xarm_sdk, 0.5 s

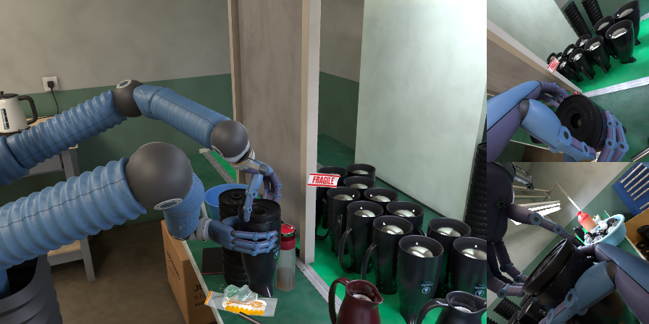R 792 -169 997, 99 -11 1, -11 -99 0, 114, tips 13 -29 138, 22 101 144, 5 99 144, -12 101 139. L 778 -172 1052, -3 -2 -100, -85 -53 4, 103, tips 16 17 142, 23 -101 142, 5 -101 142, -11 -99 137. Camera 415 -1094 1574, 31 88 -37, 94 -34 -4
right.set_servo_cartesian([791.7, -168.8, 997.5, -15.3, -89.6, -170.8])
right.set_gripper_position(834)
right.move_thumb(13.0, -29.0, 137.7)
right.move_index(21.9, 100.8, 144.0)
right.move_middle(4.8, 99.1, 143.6)
right.move_ring(-11.8, 101.0, 138.5)
left.set_servo_cartesian([777.9, -172.2, 1052.3, 177.9, 0.2, -58.2])
left.set_gripper_position(754)
left.move_thumb(15.7, 16.7, 141.5)
left.move_index(22.9, -101.3, 142.1)
left.move_middle(5.2, -101.4, 142.0)
left.move_ring(-11.2, -99.0, 137.2)

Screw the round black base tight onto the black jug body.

right.set_servo_cartesian([792.5, -169.0, 998.0, -64.8, -89.8, -121.0])
right.set_gripper_position(727)
right.move_thumb(15.2, -14.1, 143.4)
right.move_index(21.8, 85.6, 145.3)
right.move_middle(6.0, 90.1, 143.3)
right.move_ring(-10.7, 94.1, 138.7)
left.set_servo_cartesian([774.2, -170.8, 1050.3, 178.7, -1.3, -118.6])
left.set_gripper_position(645)
left.move_thumb(15.1, -22.3, 144.5)
left.move_index(21.3, -77.6, 141.9)
left.move_middle(5.8, -88.7, 141.1)
left.move_ring(-10.4, -93.0, 137.3)
